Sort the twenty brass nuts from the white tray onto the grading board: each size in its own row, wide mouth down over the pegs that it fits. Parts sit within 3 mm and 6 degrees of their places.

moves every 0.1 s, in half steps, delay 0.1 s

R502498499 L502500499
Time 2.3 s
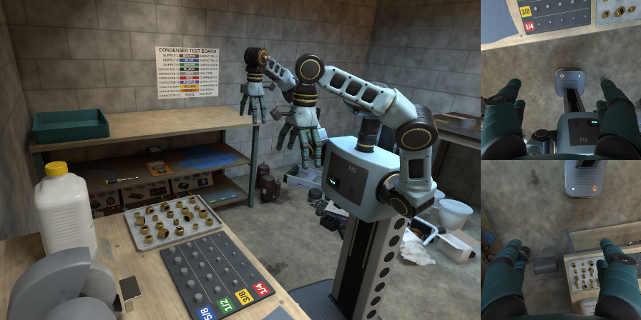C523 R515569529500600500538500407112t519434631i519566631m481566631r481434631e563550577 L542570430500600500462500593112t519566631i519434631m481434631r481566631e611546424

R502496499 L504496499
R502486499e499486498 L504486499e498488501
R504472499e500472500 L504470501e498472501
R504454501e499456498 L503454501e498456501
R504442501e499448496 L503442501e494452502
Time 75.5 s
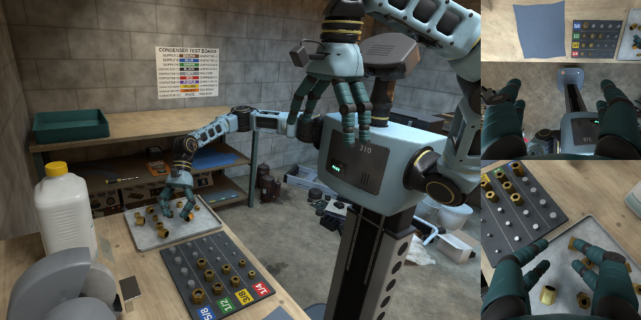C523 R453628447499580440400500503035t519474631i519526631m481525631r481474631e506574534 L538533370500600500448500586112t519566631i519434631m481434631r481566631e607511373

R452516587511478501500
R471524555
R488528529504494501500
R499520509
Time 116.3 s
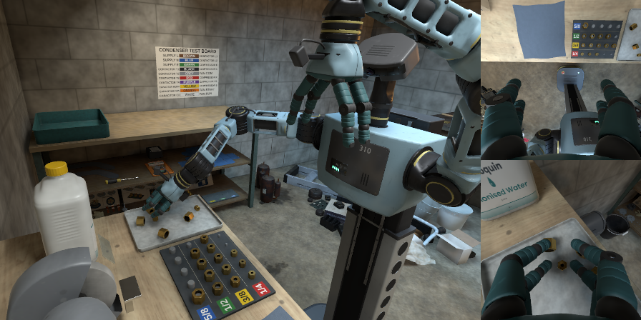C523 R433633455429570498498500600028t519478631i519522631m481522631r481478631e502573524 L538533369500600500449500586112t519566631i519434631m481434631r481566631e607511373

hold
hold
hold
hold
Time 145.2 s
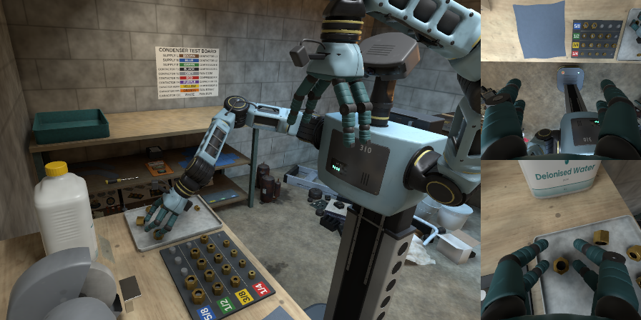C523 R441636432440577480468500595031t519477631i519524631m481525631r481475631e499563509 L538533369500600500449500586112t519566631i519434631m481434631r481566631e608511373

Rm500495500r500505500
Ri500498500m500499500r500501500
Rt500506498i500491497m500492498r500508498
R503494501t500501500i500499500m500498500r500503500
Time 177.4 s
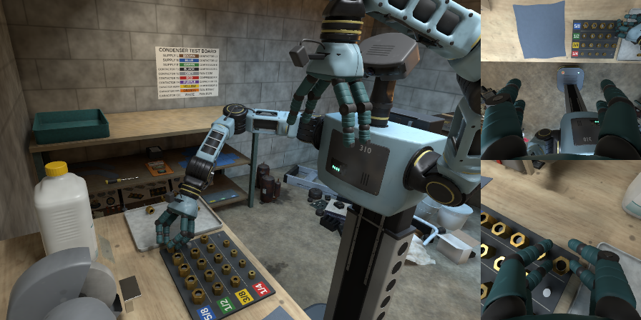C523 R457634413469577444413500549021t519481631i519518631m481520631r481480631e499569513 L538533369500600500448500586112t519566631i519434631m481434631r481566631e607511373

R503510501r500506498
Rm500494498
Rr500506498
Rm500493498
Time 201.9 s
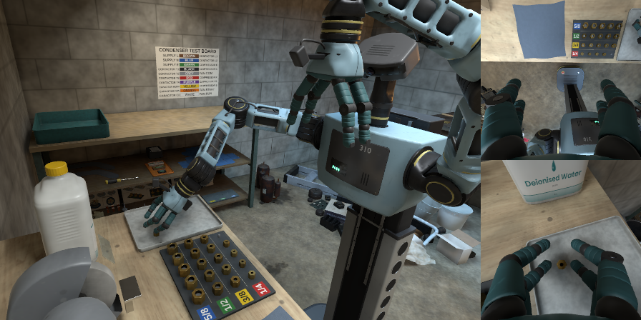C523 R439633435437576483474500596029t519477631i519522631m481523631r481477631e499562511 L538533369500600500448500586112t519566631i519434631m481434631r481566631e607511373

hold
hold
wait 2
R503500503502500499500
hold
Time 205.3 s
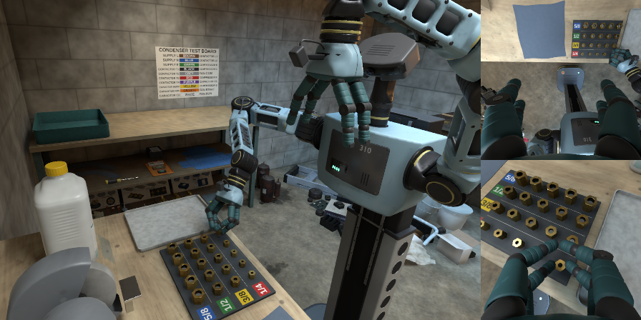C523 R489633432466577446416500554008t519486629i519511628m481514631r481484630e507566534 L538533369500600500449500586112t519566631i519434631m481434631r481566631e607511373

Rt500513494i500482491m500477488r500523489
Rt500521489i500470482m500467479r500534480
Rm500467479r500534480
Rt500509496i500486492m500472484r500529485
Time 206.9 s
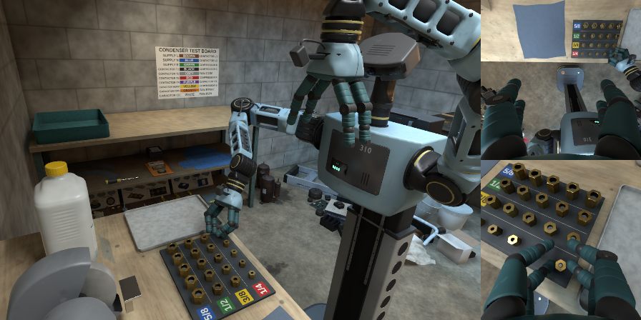C523 R489637432467577445415500552017t519483631i519516631m481516631r481484631e506567534 L538533369500600500448500586112t519566631i519434631m481434631r481566631e607511373

Rt500501500
hold
Rr500502499
hold
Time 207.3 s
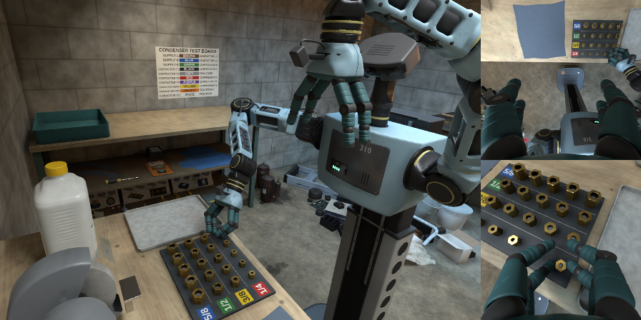C523 R489637432467577445415500552015t519484631i519516631m481516631r481484632e506567534 L538533369500600500449500586112t519566631i519434631m481434631r481566631e607511373

R500498500
Rm500499500r500502499
hold
hold
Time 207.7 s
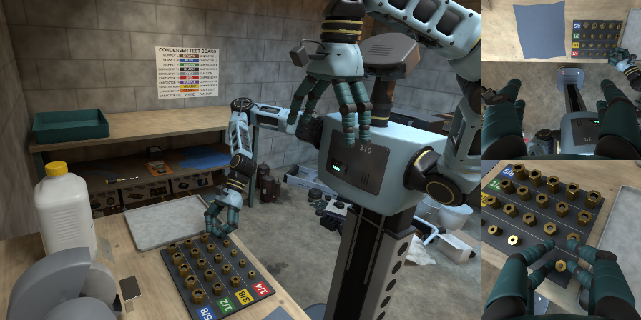C523 R488637432467577445415500552015t519484631i519516631m481516631r481484631e506567534 L538533369500600500448500586112t519566631i519434631m481434631r481566631e607511373

hold
R502498499t500494500i500506500m500506500r500496499
R502494499m500507500r500495499
R502474499t500495500i500505500m500506500r500494499
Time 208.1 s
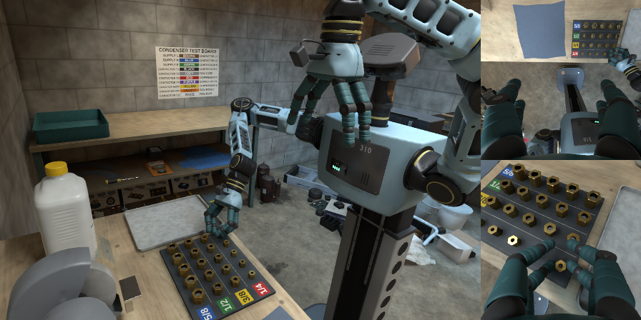C523 R488637432467577445415500552019t519482631i519518631m481517631r481483631e506567534 L538533369500600500449500586112t519566631i519434631m481434631r481566631e607511373

R503448501m500502500r500497500
R503420501e512468517
R501402504e516464516
R494394508e518468524
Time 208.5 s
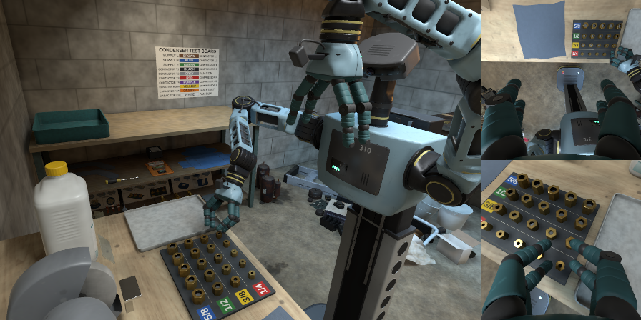C523 R488627432467577445415500552026t519479631i519521631m481521631r481479631e508563536 L538533369500600500448500586112t519566631i519434631m481434631r481566631e607511373

R488396516e522476531
R472412532
R457432549
R445460564
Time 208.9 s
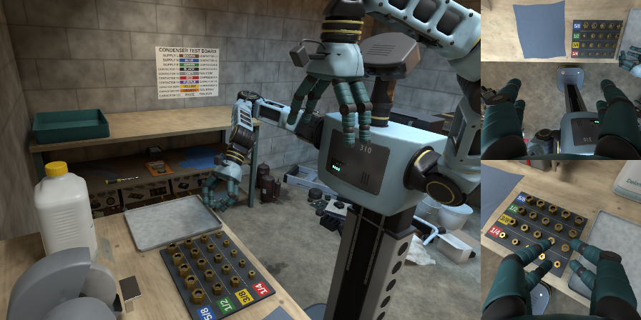C523 R485611436467577445415500552026t519479631i519521631m481521631r481479631e513560543 L538534369500600500448500586112t519566631i519434631m481434631r481566631e607511373

R442480569
R448494562
R459500551
R476500531
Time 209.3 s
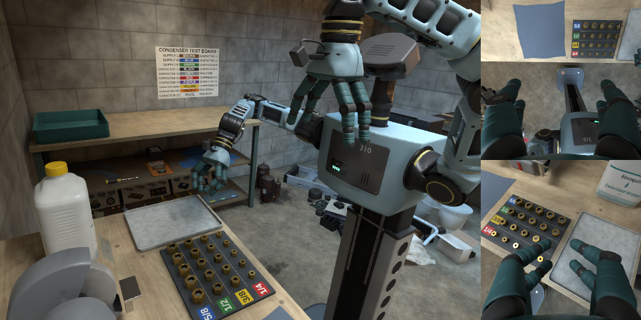C523 R475607447467577445415501552026t519479631i519521631m481521631r481479631e519565551 L538533370500600500448500586112t519566631i519434631m481434631r481566631e607511373

hold
hold
R502498499
hold
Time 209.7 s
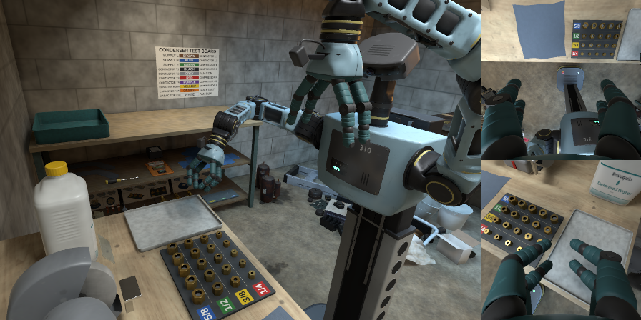C523 R473607450467577445415501552026t519479631i519521631m481521631r481479631e520566551 L538533369500600500448500586112t519566631i519434631m481434631r481566631e607511373

R505498496t500499500i500502500m500501500r500499501
R519498481500502500500
R538498461500504500500i500501500r500499500
R556498438500508500500m500501500
R568504424500508500500e458456442
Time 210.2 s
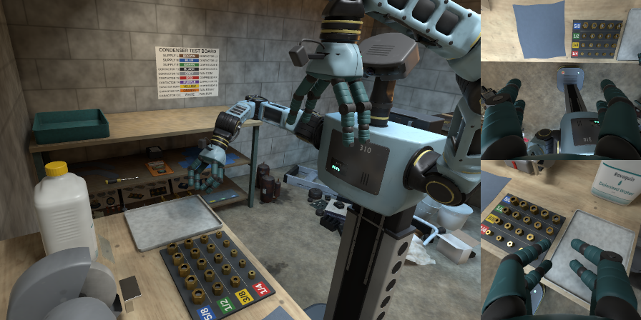C523 R476607446466577446416501554028t519478631i519523631m481522631r481478631e517564548 L538533370500600500449500586112t519566631i519434631m481434631r481566631e607511373

R567530426500508500500e456462434
R557558440500506500500
R540586460
R524600478498502501500
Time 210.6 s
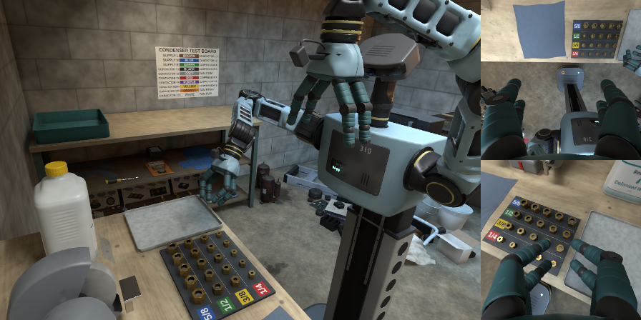C523 R485612435464577448418500557029t519478631i519523631m481522631r481478631e511559540 L538534369500600500449500586112t519566631i519434631m481434631r481566631e607512373

R514602491
R508590499
R504560501
hold
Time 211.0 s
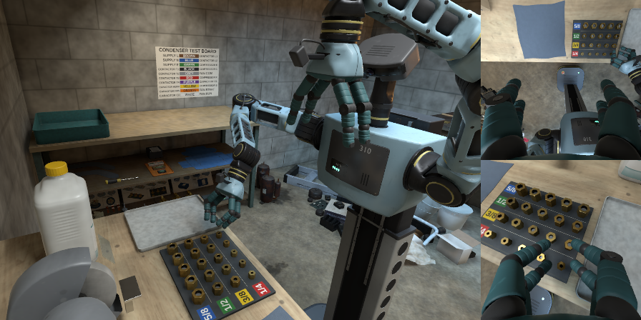C523 R488628432463577448419500558029t519478631i519523631m481522631r481478631e507563534 L538533369500600500449500586112t519566631i519434631m481434631r481566631e607512373

hold
hold
hold
R503516501t500505500i500494500m500495500r500504500
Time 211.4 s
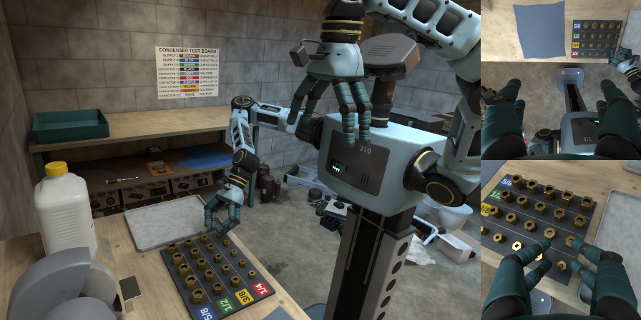C523 R488632432463577447419500558029t519478631i519523631m481522631r481478631e506565533 L538533369500600500448500586112t519566631i519434631m481434631r481566631e607512373

R503530501
R502530499t500505500m500495500r500504500e493506485
Rt500505500i500495500m500495500r500504500
Ri500496500m500495500r500504500
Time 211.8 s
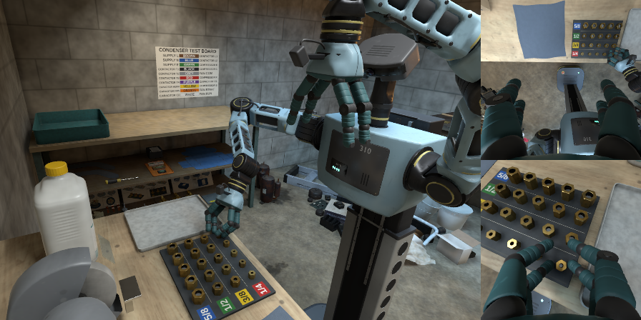C523 R488637432463577448419500558017t519483631i519517631m481517631r481482631e505566532 L538533369500600500448500586112t519566631i519434631m481434631r481566631e607512373

Rr500504500
Rt500503499i500495498m500496498r500504499
R503498501500498500500t500506498i500490496m500490496r500509497
R503498501500492500500t500501500i500501500m500498500r500503500
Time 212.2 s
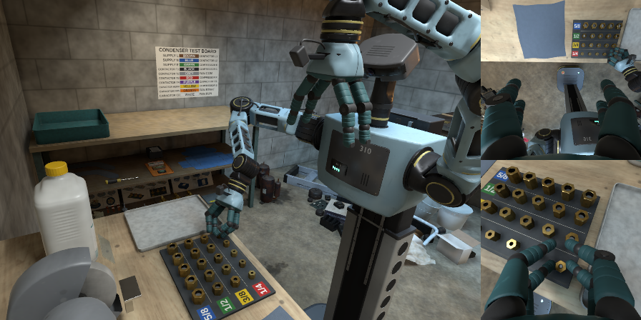C523 R488637432463577448419500558010t519487631i519513631m481515631r481484631e505566532 L538533369500600500449500586112t519566631i519434631m481434631r481566631e607512373

R503498501500486500500t500499501i500502501
R503498501500482500500t500497501i500505502e506506513
R502498499500482500500r500504500
R502500499500486500500
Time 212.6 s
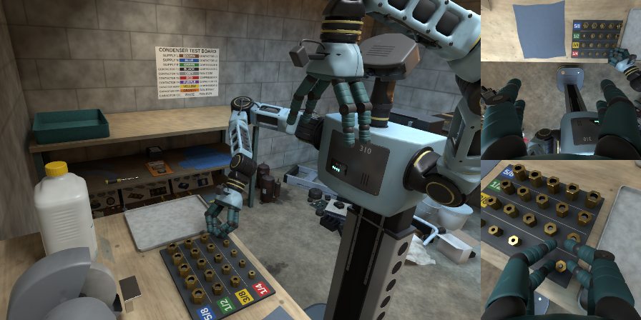C523 R489636432467577445414500551010t519487631i519513631m481515632r481485632e506566533 L538533369500600500449500586112t519566631i519434631m481434631r481566631e607512373

Rm500497499
Rr500504499
hold
Rm500496498
Rt500494500i500506500m500502498r500499498
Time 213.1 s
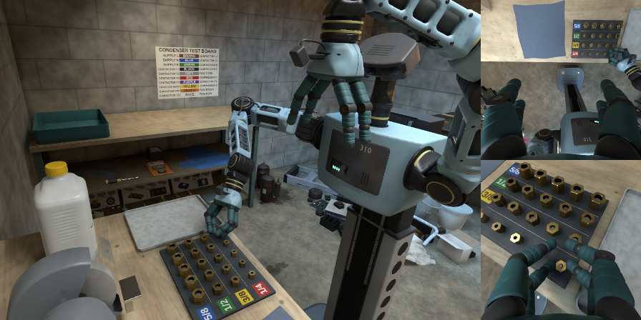C523 R489637432470577443412501547011t519487631i519513631m481515632r481485632e507566534 L538533369500600500448500586112t519566631i519434631m481434631r481566631e607511373

R502498499t500492500i500508500m500505498r500496498
R502492499i500507500m500506499r500495498
R503472501m500505500r500495499
R503448501t500499500m500503501r500497500
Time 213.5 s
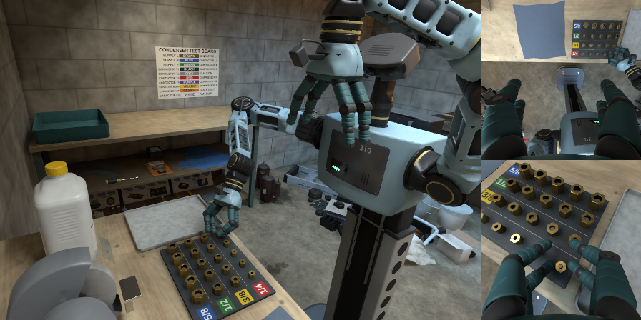C523 R488635432470577443412501547025t519479631i519520631m481520630r481481630e507566535 L538533369500600500449500586112t519566631i519434631m481434631r481566631e607511373

R503422501m500501501r500498501
R501404502
R494396508
R486396517
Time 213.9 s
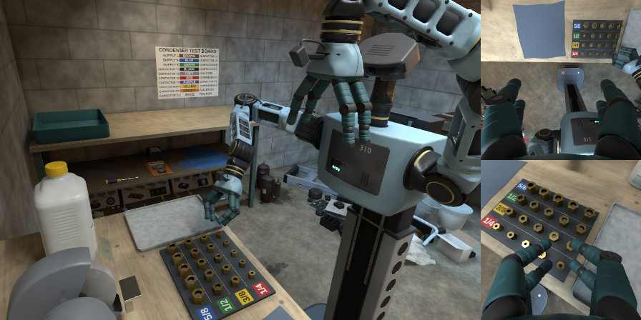C523 R488620433470577443412501547026t519479631i519521631m481521631r481479631e509562539 L538533369500600500448500586112t519566631i519434631m481434631r481566631e607511373

R473412534
R457432551
R447460563
R442480569
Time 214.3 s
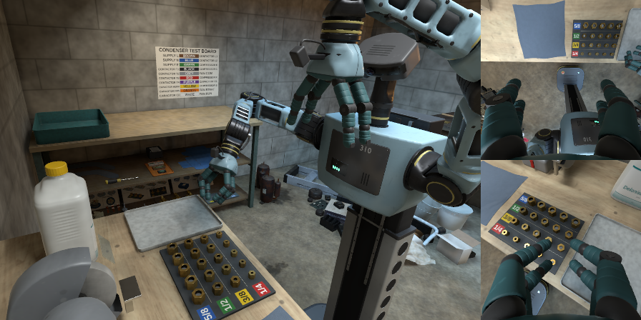C523 R482608440470577443412501547026t519479631i519521631m481521631r481479631e515562546 L538533369500600500448500586112t519566631i519434631m481434631r481566631e607511373

R448494562
R457500551
R474500531
hold
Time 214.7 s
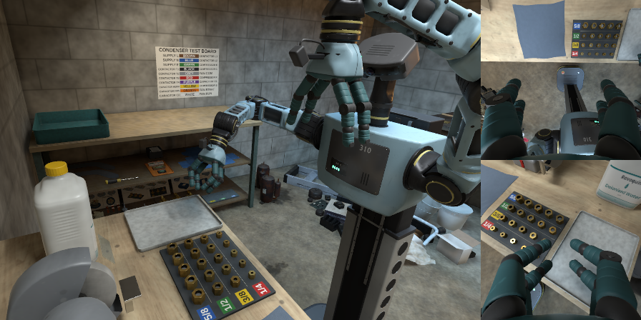C523 R473607450470577443412501547026t519479631i519521631m481521631r481479631e520566552 L538533370500600500448500586112t519566631i519434631m481434631r481566631e607511373

hold
hold
hold
hold
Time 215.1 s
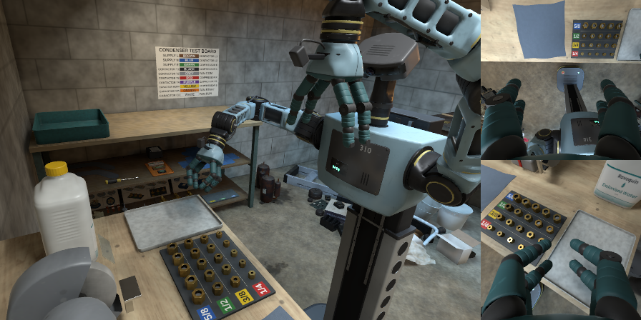C523 R473607450470577443412501547026t519479631i519521631m481521631r481479631e520566552 L538533369500600500448500586112t519566631i519434631m481434631r481566631e607511373

hold
hold
hold
hold
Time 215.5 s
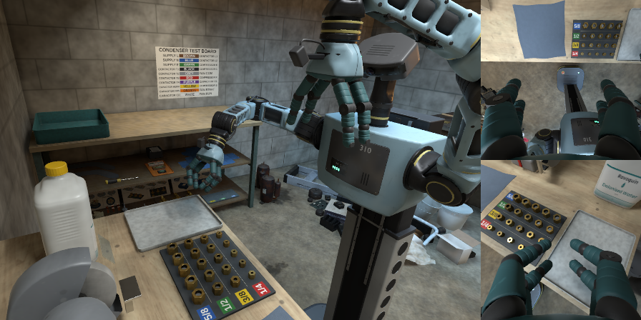C523 R473607450470577443412501547026t519479631i519521631m481521631r481479631e520566552 L538533370500600500449500586112t519566631i519434631m481434631r481566631e607511373

done
